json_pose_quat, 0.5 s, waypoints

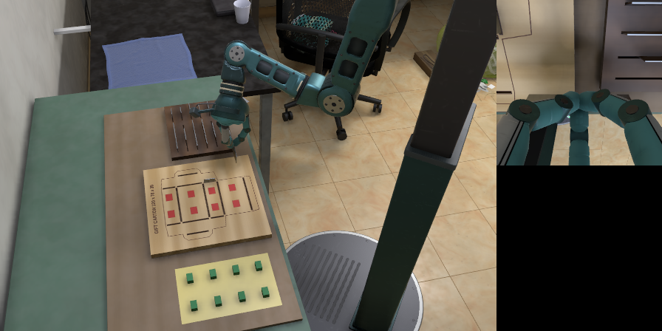R 376 102 77, 1 -1 -100, 17 -99 1, 0, tips 0 -6 152, 6 3 151, -9 5 152. Base. Camera -134 980 1016, 33 -62 -71, -89 -46 0
{"arm": {"position": [0.376, 0.102, 0.077], "rotation": [0.005, 0.996, 0.084, 0.002], "gripper": 0.000, "thumb": [0.000, -0.006, 0.152], "index": [0.006, 0.003, 0.151], "middle": [-0.009, 0.005, 0.152]}, "base": [0.000, 0.000, 0.000]}

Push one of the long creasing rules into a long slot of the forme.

{"arm": {"position": [0.299, 0.183, 0.073], "rotation": [0.000, 0.996, 0.084, 0.001], "gripper": 0.020, "thumb": [0.000, 0.013, 0.140], "index": [-0.018, -0.010, 0.133], "middle": [0.017, -0.010, 0.133]}}
